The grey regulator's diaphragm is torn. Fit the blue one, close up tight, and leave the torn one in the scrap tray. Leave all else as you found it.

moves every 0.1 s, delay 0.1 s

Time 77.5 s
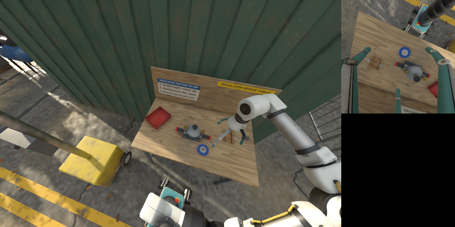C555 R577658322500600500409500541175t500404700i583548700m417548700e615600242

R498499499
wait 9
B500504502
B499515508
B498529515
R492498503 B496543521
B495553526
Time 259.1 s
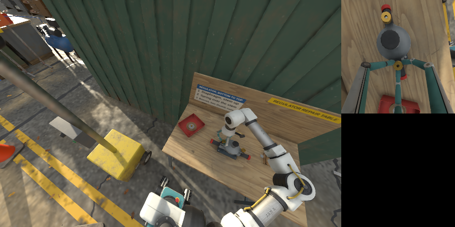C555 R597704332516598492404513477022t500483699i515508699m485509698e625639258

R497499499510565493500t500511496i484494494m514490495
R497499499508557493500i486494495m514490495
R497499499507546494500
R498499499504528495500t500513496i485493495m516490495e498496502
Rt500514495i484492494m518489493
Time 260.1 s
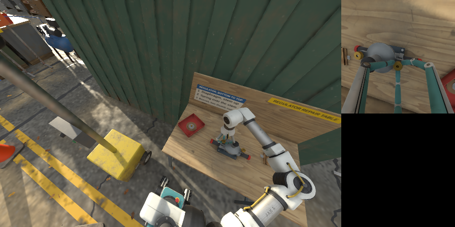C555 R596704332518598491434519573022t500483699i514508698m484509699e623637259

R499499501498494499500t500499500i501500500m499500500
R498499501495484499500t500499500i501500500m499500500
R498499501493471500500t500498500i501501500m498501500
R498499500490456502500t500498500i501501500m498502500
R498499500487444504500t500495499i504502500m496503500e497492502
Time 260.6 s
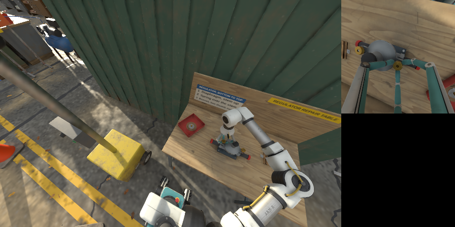C555 R597704333520597489422523559027t500480700i516510698m482509699e622637261

R498498500485437506500t500495500i505502501m497502500e497490501
R498498500485434507500
R498499499485434508500m500501500
R499500499485434508500e501501499
R499499499485434507500
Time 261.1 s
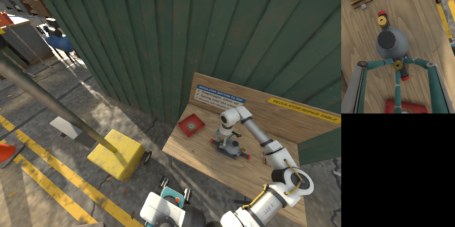C555 R597704333522597488407517467037t500475700i521512699m478512700e622635262

R499498500485434507500
R498498499485434508500
R499498500485434508500
R499499499485434508500e501499498
R499499499485434508500
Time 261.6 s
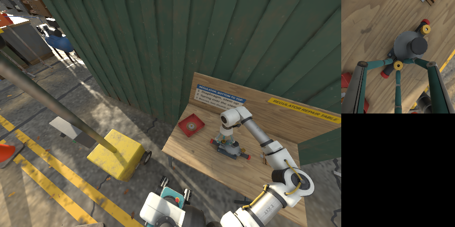C555 R597704333522597488480493402037t500475700i522512699m478513700e621635262

R498499499485434508500
R498499500485434508500
R499499500485434508500
R499498500485434508500
R499498499485435508500
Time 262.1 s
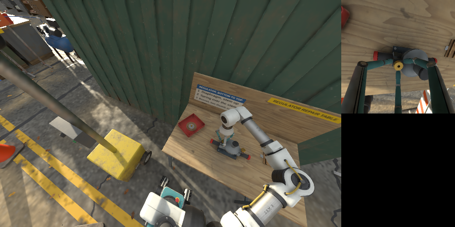C555 R597704333522597489573476436037t500475700i522512699m478513700e621635262

R498499499485435508500
R498499499485434508500e501499498
R498499500485434508500
R499498500485434508500
R499498500485434508500
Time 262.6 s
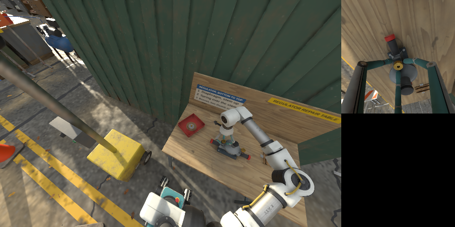C555 R596704333522597488593483534037t500475700i522512699m478513700e621635262

R499499499486434508500
R499499499487436509500
R499499499489443508500
R499499499492454507500
R499499499495472505500
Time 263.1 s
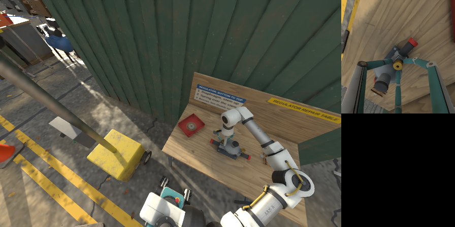C555 R597704333521597489523506597037t500475700i522512699m478513700e622636261

hold
hold
R498498500500499500500
hold
hold
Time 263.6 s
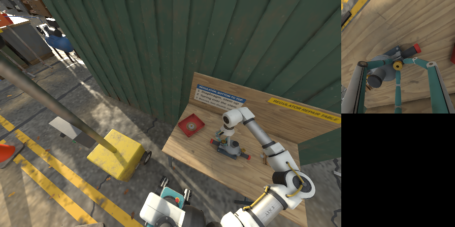C555 R597704333519598490498511599037t500475700i522512699m478513700e623637260

R499499499500501500500t500503500i498499501m502498500
R500499499501502500500t500505500i497498501m504497500
Rt500506500i496498500m504497500
R499498499501503500500t500505500i495497500m504498500
R498498499501504500500t500504499i495497499m504498499
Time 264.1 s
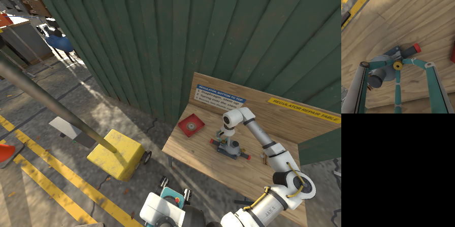C555 R597704333518598491499510600028t500481700i518511700m482510699e623637260

R498498500502508500500t500509497i487493496m512494496
R499499500504517499500t500514495i481489492m518490493e501499498
R499498499506529499500i482490493m516490494
R499498499508544497500
R499498499510556496500
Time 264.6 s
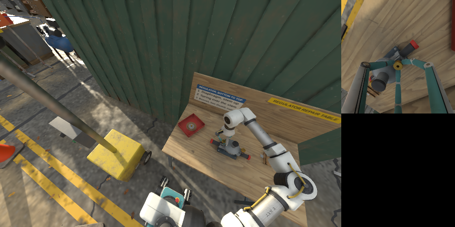C555 R597704333517598491525504597022t500483699i516509699m485509699e623636259

R499498500511563495500i481491493m516489494
R499498500511565494500e501497497
R499498500511566494500
R499498500511567494500t500514495i480490492m517488492
R499498500512567494500t500516495i477489491m519487491
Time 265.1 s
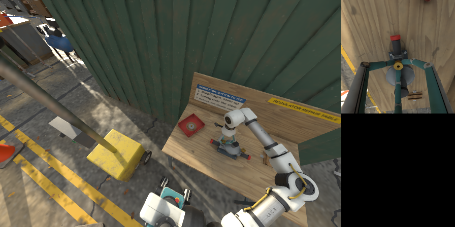C555 R597703332516598491593488534022t500483698i516509699m485509699e624636258

R499499500512567494500t500517494i475487489m522485489
R499499500511567493500t500518494i474487489m523484489
R500499500511567493500e500498499
R500499499511566493500
R500499499511566494500
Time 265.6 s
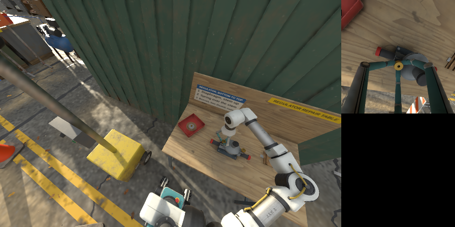C555 R597704333516598492574483435021t500484698i515509699m485508699e624636258

R500499499511567494500
R499499499511567494500
R499499499510567493500e499496500
R499499499510567493500
R499499499511567493500t500515496i477488490m520487492
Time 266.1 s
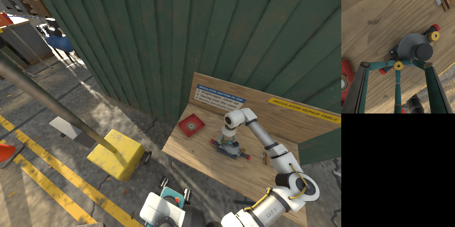C555 R597704333516598492481495402021t500483698i515509699m485508698e624635258

R499499499511567494500t500518494i474486488m523485490
R499499499511566494500t500515495i478489490m518488493
R500499499511566494500t500518494i475488489m521486492
R499499499510567493500t500519493i474487488m522486491e499496500
R499499499510567493500t500517494i477489490m520487492
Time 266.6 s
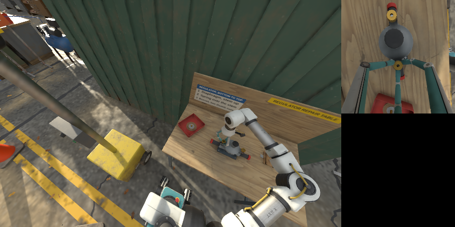C555 R597704333516598492407512466021t500483699i515508699m485508698e624635258

R499499499510567493500t500519494i475487489m522486491
R499499499510565493500t500516495i479489491m519488493
R499499500509557493500t500513496i483492494m515491495
R499499500507546493500t500515495i481490493m518489494
R499499500504528495500t500517494i479488491m521488492
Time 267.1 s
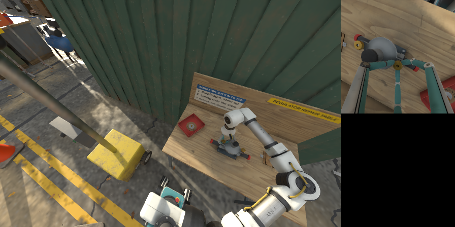C555 R597704333517598491421519559022t500482699i515508698m484507698e623634259

R499499500502513497500t500519493i476487490m523486490
hold
R499499499500501499500
hold
hold
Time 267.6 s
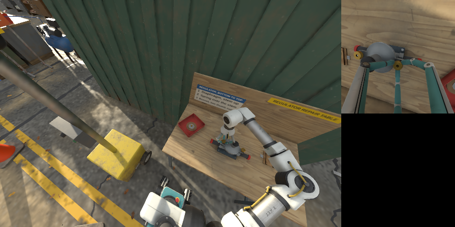C555 R597704333518598491434519573021t500483699i515508698m485507698e623633260

R499499499499498499500t500515495i482490493m518489493
R499499500498494499500t500505498i494496498m506496498
R499499500496484499500t500499500i501500500m500501500
R499499500493471500500t500499500i501500500m499501500
R498499500489455502500t500498500i501500500m499501500e497497504
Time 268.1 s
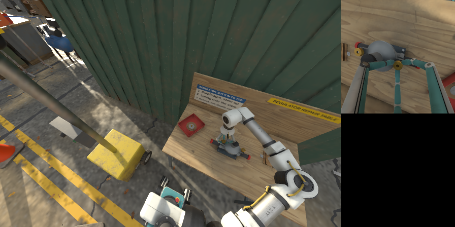C555 R597704333520597490426522564025t500481699i516510698m483508698e622633260

R498499500486444504500t500498500i501500500m498501500
R498499499485437506500t500496500i503500500m497502500
R498498499485435507500t500497500
R498499499485434508500
R498499499485434508500t500499500i501501500m499502500
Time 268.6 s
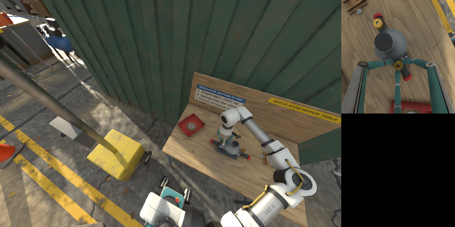C555 R597704333522597488404519478033t500477699i520511698m480510699e621632262

R498499500485434508500i502501501m499502501
R499498500486434508500t500499500i502501501m499502501e501501499
R499499499486434508500i501501501
R499499499485434507500t500499500
R498499499485434507500
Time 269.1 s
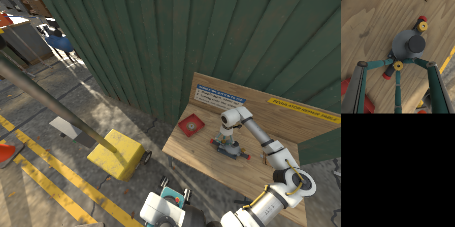C555 R597704333522597489469496405037t500475699i522512699m478512700e621633262

R498499500485434507500
R498499499485434508500e501501499
R499498499485434508500
R499498499485434508500
R499499500485434508500
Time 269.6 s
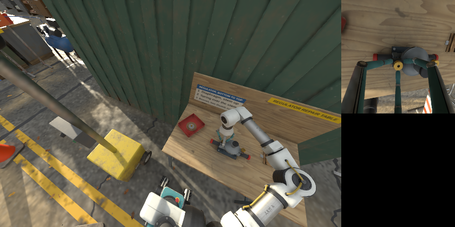C555 R597704333522597489565477428037t500475699i522512699m478512700e621634262

R499499500485434508500
R499498500485434508500
R498498499485434508500e500499500
R498499499485434507500
R498499499485434507500
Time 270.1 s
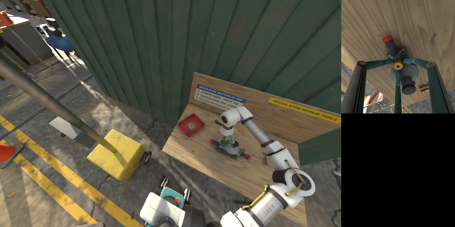C555 R597704332522597489595481524037t500475699i522512699m478512700e621634261

R499499500485434508500
R499499499485434509500
R499499499486436509500
R499498499489444508500
R499498499492455507500
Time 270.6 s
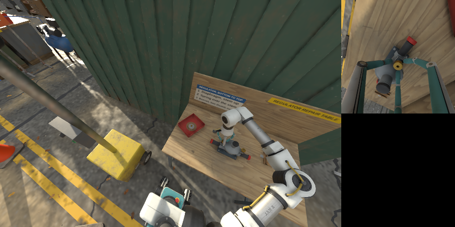C555 R597704332521597489531504595037t500475699i522512699m478512700e622635261

R499498500495472505500e502501497
hold
hold
hold
hold
R499499499
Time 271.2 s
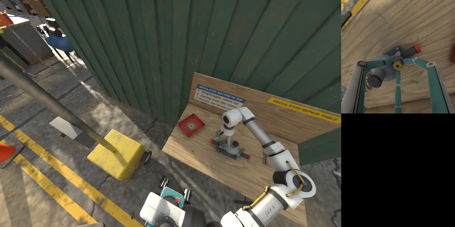C555 R597704333519598490498511599037t500475699i522512699m478512700e622636261

hold
hold
R499499499
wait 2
R499499499501500500500t500504500i496498500m505498500
R499499499501501500500
R499499499501502500500t500504500i496498500m504498500
R498499499501503500500t500504500i496497500m503498500
R498499500501504500500t500504501i499500500
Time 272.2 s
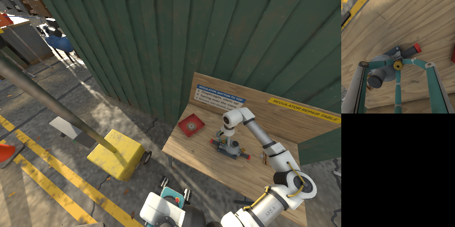C555 R597704333519598490499510599029t500479699i519511700m483510699e623636260

R499498499502508500500t500502499i495497498m504497498
R499498499504517499500t500507497i488493495m512493495
R499499499506528499500t500512495i481489493m518490493
R499498499508543497500i481490493
R499498499510556496500i481492493m515489494e502499496
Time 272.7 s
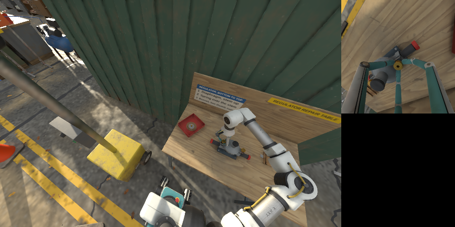C555 R597704332517598491519506598023t500482698i517508699m486510699e623636259

R499498500511563495500
R498498500511566495500m514488494
R499498500511566494500i481493494
R499498500511567494500
R499498500511567493500t500512496i480493493m516488493e500498499
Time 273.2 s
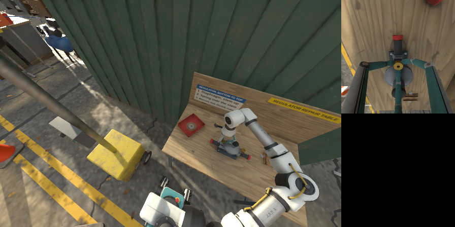C555 R597704332515598491590490543022t500483698i517508699m486509699e624636258

R499499499511567494500t500514496i478491492m519486492
R499499499511566493500t500516495i476490490m522485490
R499499499511566493500t500517495i475488490m523484490e500497499
R499499500511567493500
R500499499511567494500
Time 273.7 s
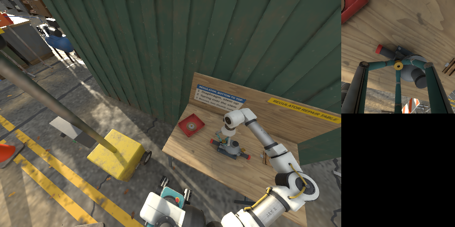C555 R597705333516598491581482444022t500483698i516509699m486509699e624635258

R500499499511567494500
R500499499511567493500
R499499499511567493500e500497499
R500499499511567493500
R500499499511566493500
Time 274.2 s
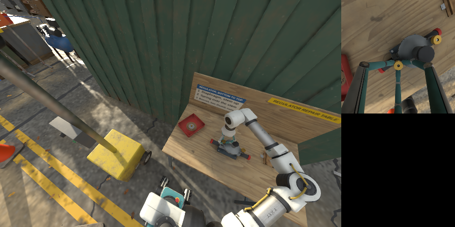C555 R597704332516598492491493401022t500482698i515509700m486508698e624634258

R500499499510566494500
R500499499510567494500e499497502
R500499499511567494500
R500499499511567493500i476488489m521485491
R500499498510567493500
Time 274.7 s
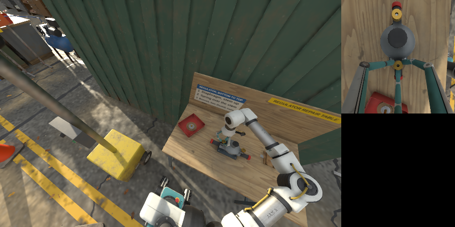C555 R597704332515598492410510457022t500482698i515509699m486508698e624632257

R500499499510567493500
R499499499510565492500e497496503
R499499499509557492500i478487490m522485490
R499499499507546493500
R499499499504528496500
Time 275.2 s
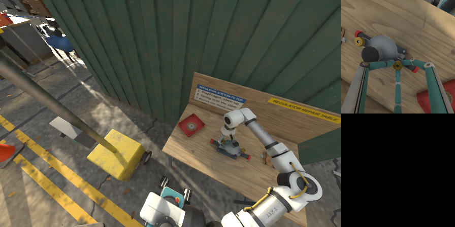C555 R597705333517598491422519559022t500482698i515508698m485508698e623631259

hold
R500499498500504499500
hold
hold
R499499499499498499500t500514495i483490494m517488493
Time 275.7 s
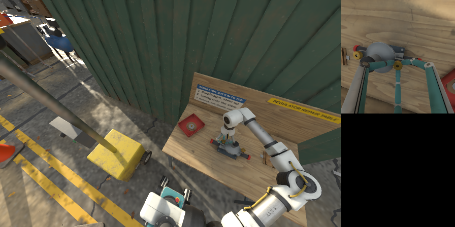C555 R597705333518598491434519573022t500482698i515508698m485508698e623631259

R499499499498494498500t500505498i494497498m506496498
R499499499495483499500t500499500i501500500m499500500
R499499499492470500500t500499500i501500500m499501500
R498500499489455502500t500498500i501500500m499501500
R498500499487444504500t500498500i501500500m499501500e497500504
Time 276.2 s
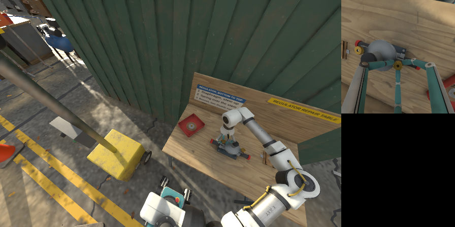C555 R597705333520597489422522559026t500480699i517511698m483509699e622631260

R498499499486437506500t500497500i502501500m498502500
R498498500485435507500
R498498500485434507500i501500500m499501499
R498498499485434507500t500499500i501500500m498501500
R499499499485434508500t500498501i502501501e501501498
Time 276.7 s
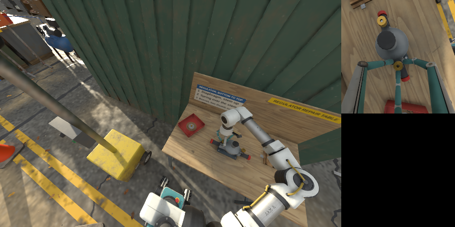C555 R597704332522597488407517468032t500477699i519511698m481511699e621631261

R499499499485434508500m498501501
R499499500485434508500t500498501i502501501
R498499500485434508500t500499500
R498499499485434508500i501501500
R498498499485434508500
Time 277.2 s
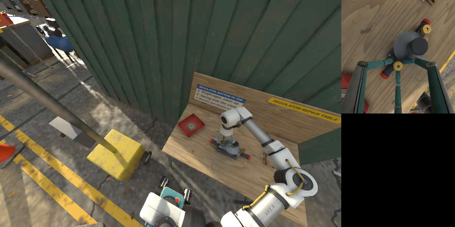C555 R597704333522597488490491401037t500475700i521512699m478512699e621632261

R499498499485434508500e501501499
R499498500485434508500
R499499500486434508500
R498499499486434508500
R499499499485434508500
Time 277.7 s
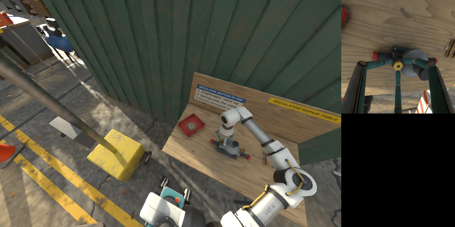C555 R597704333522597489573476436038t500474699i522513699m478512699e621633261

R498499500485434507500
R498499500485434507500e499500502
R498499500485434508500
R499498499485435508500
R499499499485435508500
